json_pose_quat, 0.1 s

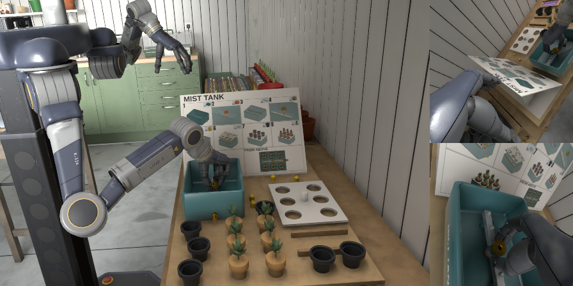R 435 -90 67, 1 0 -100, 58 82 1, 22, tips 14 29 124, 24 66 125, 7 65 125, -10 41 57, -21 41 52. L 300 227 361, 0 0 -100, -92 40 0, 96, tips 15 12 123, 21 -106 124, 4 -106 125, -13 -107 122, -28 -104 102. Base. Camera 477 -1002 560, -3 93 -37, 100 1 -6
{"right": {"position": [0.435, -0.090, 0.067], "rotation": [0.003, 0.302, 0.953, 0.002], "gripper": 0.022, "thumb": [0.014, 0.029, 0.124], "index": [0.024, 0.066, 0.125], "middle": [0.007, 0.065, 0.125], "ring": [-0.010, 0.041, 0.057], "little": [-0.021, 0.041, 0.052]}, "left": {"position": [0.300, 0.227, 0.361], "rotation": [0.002, 0.550, -0.835, 0.001], "gripper": 0.096, "thumb": [0.015, 0.012, 0.123], "index": [0.021, -0.106, 0.124], "middle": [0.004, -0.106, 0.125], "ring": [-0.013, -0.107, 0.122], "little": [-0.028, -0.104, 0.102]}, "base": [0.000, 0.000, 0.000]}

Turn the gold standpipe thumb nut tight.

{"right": {"rotation": [0.003, 0.432, 0.902, 0.001], "gripper": 0.007, "thumb": [0.016, 0.036, 0.123], "index": [0.023, 0.061, 0.124], "middle": [0.007, 0.060, 0.124], "ring": [-0.011, 0.042, 0.056], "little": [-0.021, 0.041, 0.051]}, "left": {"position": [0.300, 0.226, 0.361]}}
